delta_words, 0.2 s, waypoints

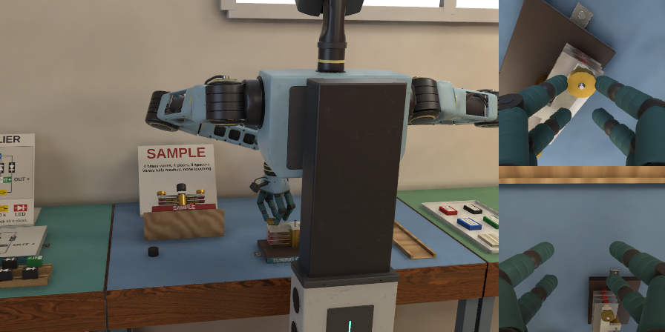R 366 508 1633, -9 100 -1, 20 0 -98, 50, tips 18 -33 131, 19 33 131, -19 33 131, -19 -33 131. L 87 567 1532, 6 100 6, -69 0 73, 23, tips 18 19 131, 19 -20 132, -19 -18 131, -19 19 131. Base. Camera 666, 0 26 96, 100 -2 0

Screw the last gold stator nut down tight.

R open 1i500500500m500500500r500500500 L right 1 cw 2 close 16t500499499i500505498m500502499r500498499 B500500500
